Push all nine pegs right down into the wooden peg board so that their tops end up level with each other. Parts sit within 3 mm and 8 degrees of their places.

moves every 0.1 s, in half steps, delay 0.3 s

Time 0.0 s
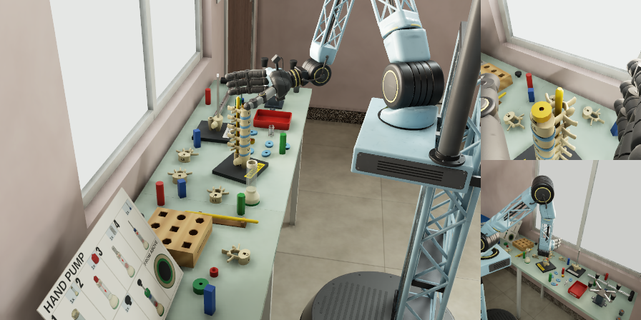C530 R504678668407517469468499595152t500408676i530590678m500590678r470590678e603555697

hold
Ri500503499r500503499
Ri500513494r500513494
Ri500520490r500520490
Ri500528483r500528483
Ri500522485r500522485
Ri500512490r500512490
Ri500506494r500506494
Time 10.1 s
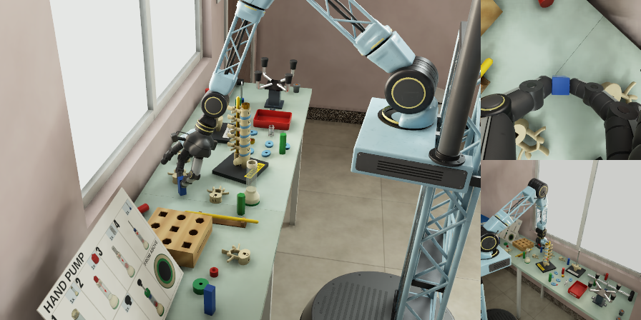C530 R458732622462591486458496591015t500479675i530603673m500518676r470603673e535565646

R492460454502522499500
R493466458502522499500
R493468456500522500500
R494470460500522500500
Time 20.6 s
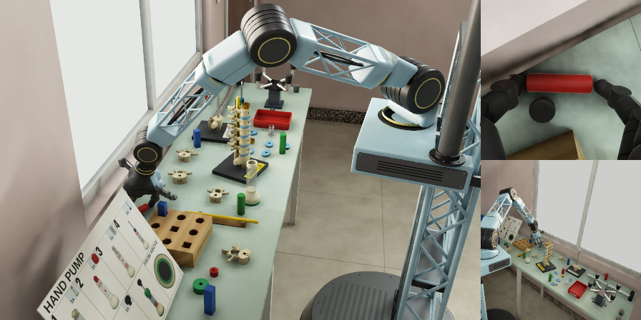C530 R425746595478595521565498576087t500443676i530621660m500554678r470621660e520595566

Rt500503500m500496500
Rt500508500i500501499m500488499r500501499
Rt500512499i500497503m500480497r500497502
Ri500493505r500493505
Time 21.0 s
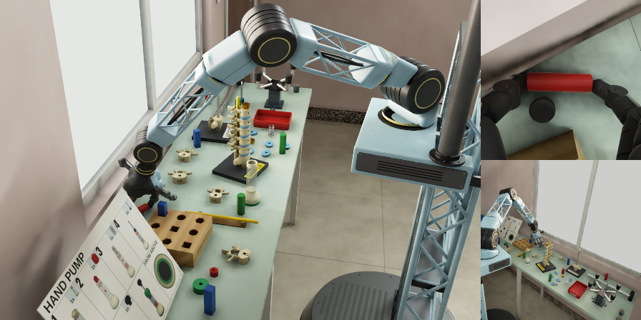C530 R425746595478595521565498576081t500446676i530621660m500550678r470621660e520595566

Ri500492506m500485498r500493505
Rt500509500i500492506m500490499r500496503
Rt500506500i500492505m500493500r500499500
Rt500505500i500495503m500495500r500503498
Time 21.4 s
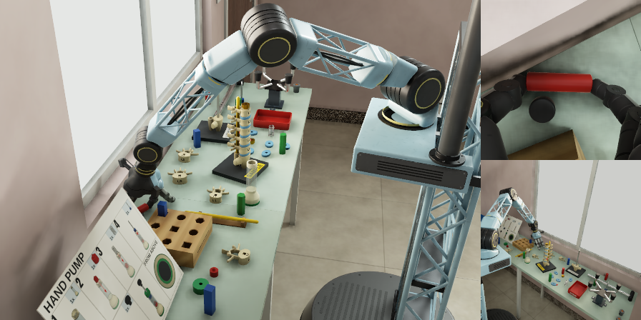C530 R425746595478595521565498576077t500447676i530615665m500547678r470612668e520595566

Rt500504500i500501499m500496500r500506496
R500490500i500501499r500509494
R500480500i500501499m500495499r500508494
R500472500t500505500m500493499
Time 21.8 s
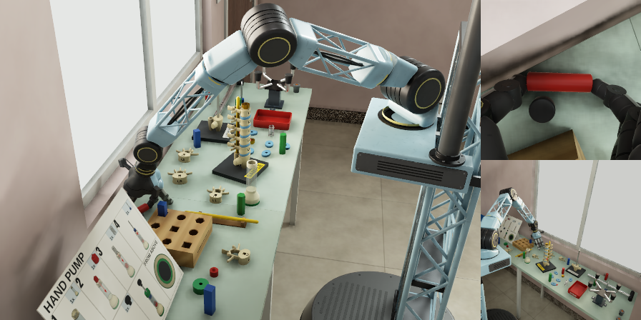C530 R425746595478595521565498576078t500447676i530607670m500548678r470606671e520595566

R500472500i500499500r500502498
R500472500i500498501r500501499
R501470502i500497502
R501472502e508480506
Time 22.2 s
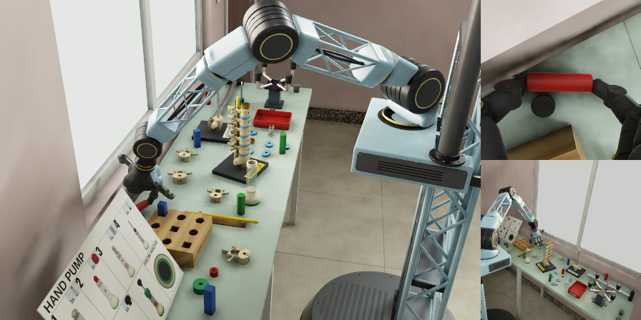C530 R426741595478595521565498576078t500447676i530608669m500548678r470612667e521593566

R501476502e506484506
R500486500e503490503
Re500498500
Ri500501499r500505497
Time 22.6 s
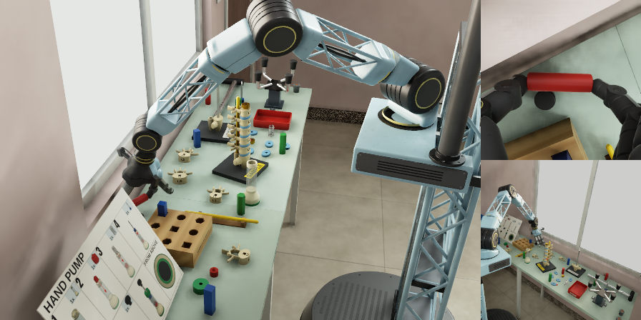C530 R425736595478595521565498576078t500447676i530606671m500548678r470610669e523589566

hold
R503496501t500504500
R508484506i500501499
R517470516500502500500r500499500
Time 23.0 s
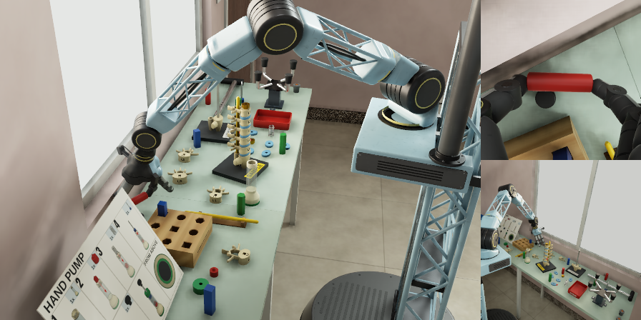C530 R425735595479595521565498576078t500447676i530605671m500548678r470611668e523587567

R540466536500506500500r500498501
R565470555500508500500t500505500r500497502
R580484567500512500500i500500501r500495503
R585498572499514498500
